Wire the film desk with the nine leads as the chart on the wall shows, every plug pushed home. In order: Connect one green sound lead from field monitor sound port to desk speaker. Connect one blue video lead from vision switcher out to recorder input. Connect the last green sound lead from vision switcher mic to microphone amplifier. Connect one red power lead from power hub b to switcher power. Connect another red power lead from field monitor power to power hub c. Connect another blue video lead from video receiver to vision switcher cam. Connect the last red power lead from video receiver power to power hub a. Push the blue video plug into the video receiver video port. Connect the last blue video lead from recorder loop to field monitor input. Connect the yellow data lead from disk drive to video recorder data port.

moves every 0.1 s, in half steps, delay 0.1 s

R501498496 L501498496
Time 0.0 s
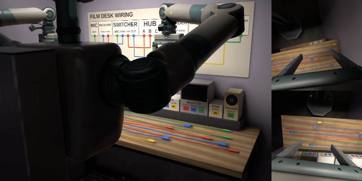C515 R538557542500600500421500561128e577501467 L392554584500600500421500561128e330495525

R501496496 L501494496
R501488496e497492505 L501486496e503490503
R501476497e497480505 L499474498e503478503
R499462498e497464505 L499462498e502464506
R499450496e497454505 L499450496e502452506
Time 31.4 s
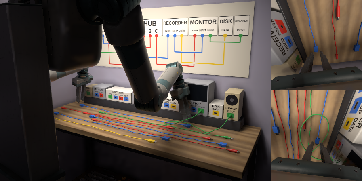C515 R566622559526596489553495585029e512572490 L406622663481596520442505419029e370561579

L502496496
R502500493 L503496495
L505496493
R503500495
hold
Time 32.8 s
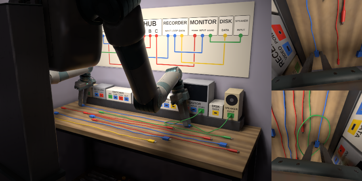C515 R565629560526596489553495585029e512572490 L409629662480596520445505417029e374563578

L500506497500500500500
hold
hold
hold
R500498497500500500471 L500498497500500500471
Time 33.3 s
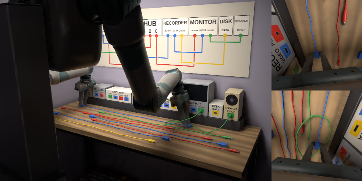C515 R565630560526596489553495585029e511572490 L409630662479596519445505417029e375564578

hold
hold
R500498497
R499490496504500499500 L499488496503500497500
R496474495507500496500e500508487 L499472493506500495500
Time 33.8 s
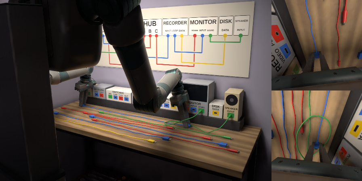C515 R565630560526596489553495585020e511572490 L409630662479596519445505417020e375564578

R493448495512500493500 L498448488512500493500
R489422493518500488500 L499420483518500488500e447498479
R483408498521494488500 L511408475520506486500e441498476
R476412509521482488500 L533410471520518486500
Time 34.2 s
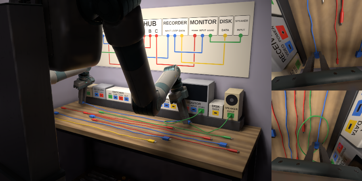C515 R564623560530595495552488584020e510575486 L409623661483595525445512417020e369564575

R469428523516468492500 L555428466515532487500
R466450531511460494500 L572448462509542492500
R463466533506454498500 L578464459505546496500
R460476533503452500500 L581474457502548499500
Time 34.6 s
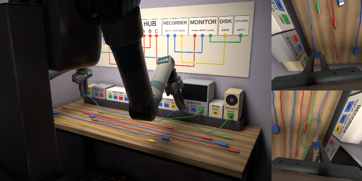C515 R559610563535593510538476589020e507578482 L416610655495593536435524428020e361564572

R457482533498452501500 L580480455498548501500
R456484531497452503500e519494505 L578484454497548503500
R454488530494452502500e522492508 L577488452495548504500
R456492528493452501500 L576492451495548507500
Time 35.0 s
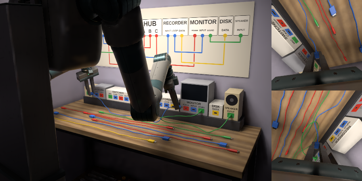C515 R552607569531593519512476596020e509578481 L430607648505593536417524449020e362564573

R458494527492452499500 L577494449496548508500
R458496527490452500500 L576496451495548509500e530490524
R456498526489452499500 L575496449496548511500e534490526
R455498527489454499500 L573496450496548511500
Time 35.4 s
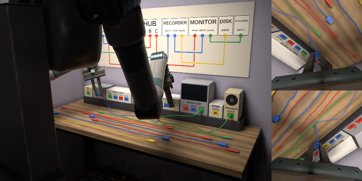C515 R545606574525594522484481597020e512576483 L443606640510594532405519474020e366563576

R453498525489454496500 L573498450499548511500
R455498524489454496500 L573498450499548511500
R455496524491452495500 L573496450500548510500
R456498526491452495500 L573496450502546512500
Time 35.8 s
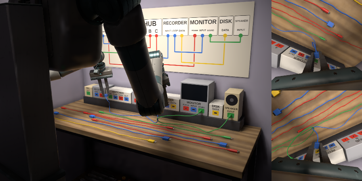C515 R537606579521595522458489590020e514574486 L455606632512595528401512502020e372562579

R456498526491452495500 L573498450502546512500
R456498526492454494500 L574498452502546512500
R464506529492454494500 L571506460503546510500
R477518535495456494500 L566518477502546509500
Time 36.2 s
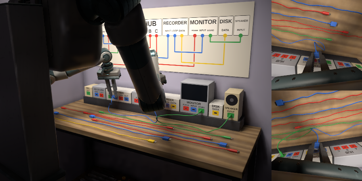C515 R530606584518596521434496575020e515571490 L468606624512596525404505529020e381562582

R491528536496462495500 L555528494502540506500
R503532532499470498500 L542532510501530502500
R507526525500480500500 L524526514500518500500
L512514508
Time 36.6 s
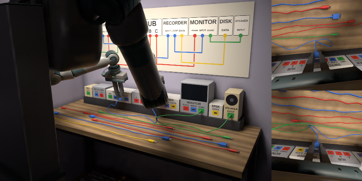C515 R527611590516596522418500558020e517568493 L478610622514596523414500551020e388561584

L504504502502504499500
L500498497
hold
hold
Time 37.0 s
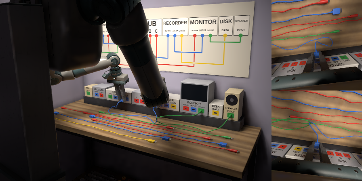C515 R528613592515596523416500554020e518567494 L479613624515596523416500554020e388561584

R507502505 L507498505498500501500
R512502511498500501500 L512500511
R514502517 L516498516
R515498519 L515498519
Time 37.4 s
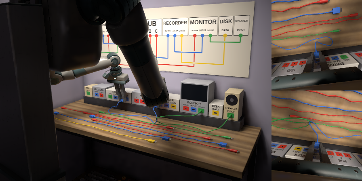C515 R529613593514596523416500554020e519567494 L480613625515596522416500555020e390561584

R515498519 L514498520
R514498520 L512498521
R516500523 L516498523
R519500526 L518498529
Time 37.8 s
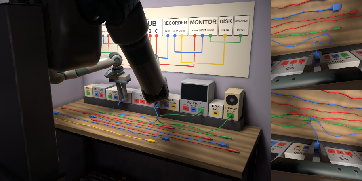C515 R530613596514597521416500554020e519564498 L482613627514597521416500555020e393560585

R520500528 L518500529504498499500
R519500526 L517500527
R512500518 L512500518
R505500506 L507500512
